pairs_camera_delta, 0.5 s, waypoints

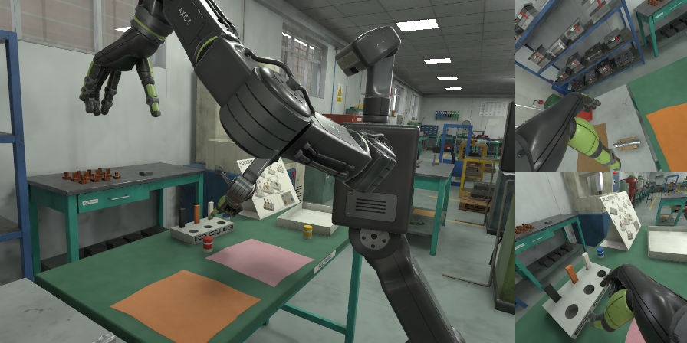R -153 156 1227, -66 66 36, 37 -13 92, 36, tips 15 11 124, 15 82 125, 6 44 74, -10 40 66, -21 39 59. L -239 -114 608, -4 99 16, 95 9 -30, 96, tips 15 12 123, 21 -106 124, 4 -106 125, -13 -107 122, -28 -104 102. Base. Camera 472, 5 -99 -16

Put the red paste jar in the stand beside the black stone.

R: position x=+6 y=+45 z=-77 rotation rx=+0.8 ry=-8.9 rz=+0.9 grip=-1 thumb thumb_x=+0 thumb_y=+0 thumb_z=+0 index index_x=+0 index_y=+0 index_z=+0 middle middle_x=+0 middle_y=+0 middle_z=+0 ring ring_x=+0 ring_y=+0 ring_z=+0 little little_x=+0 little_y=+0 little_z=-1 | L: position x=+0 y=-1 z=+0 rotation rx=+0.0 ry=+0.0 rz=+0.0 | base forward=+0 left=+0 turn_left=+0.0
